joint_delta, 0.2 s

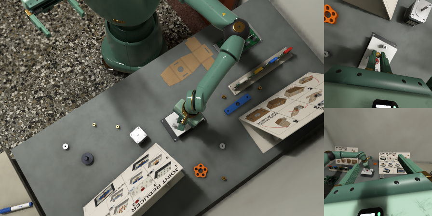R joints 112 44 -49 135 -131 70 20, 440 -32 519, 60 78 -15, 79 -57 22, 110. L joints 104 63 -98 89 -110 76 -27, 598 374 107, 24 -15 -96, -52 -85 0, 13. Torso joints 202. Base. Camera 806 327 1241, -22 -4 -98, -18 98 0

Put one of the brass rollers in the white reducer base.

R499500500500501499500500 L492494500488497491505487 B500500500
